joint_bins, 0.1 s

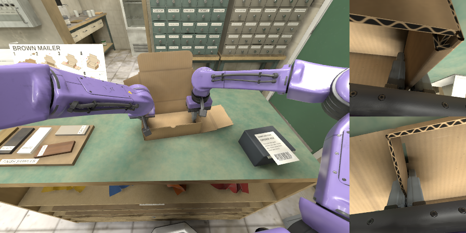R joints 134 32 45 96 -34 -81 67, 535 -174 18, 8 0 -100, -2 100 0, 6. L joints 153 -6 29 102 -42 -39 77, 566 59 36, 54 7 -84, -1 100 7, 15. Torso joints 615. Base. Head -9 45. Camera 127 -12 454, 70 -11 -70, -16 -99 0

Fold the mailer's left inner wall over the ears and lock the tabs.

128 128 128 128 128 128 128 1 127 127 127 128 127 129 128 25 128 128 128 128 128 128
